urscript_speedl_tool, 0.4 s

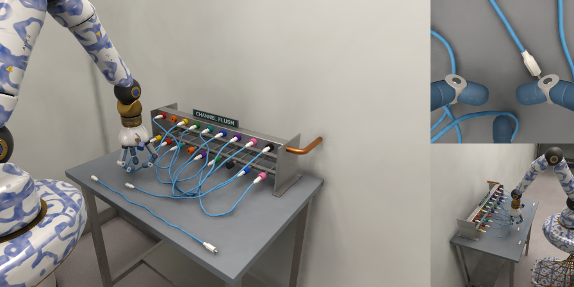R -249 452 826, 0 100 3, -100 0 5, 29, tips 0 -22 132, 19 11 132, -20 11 132. Base. Camera 511, 0 41 91, 100 0 0

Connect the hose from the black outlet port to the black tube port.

speedl(in_tool([0.053, 0.022, 0.035, 0.00, 0.04, -0.03]), a=5)
rq_move(205)
set_thumb([0.000, 0.000, 0.000])
set_index([0.000, 0.000, 0.000])
set_middle([0.000, 0.000, 0.000])
set_base([0.000, 0.000, 0.000])
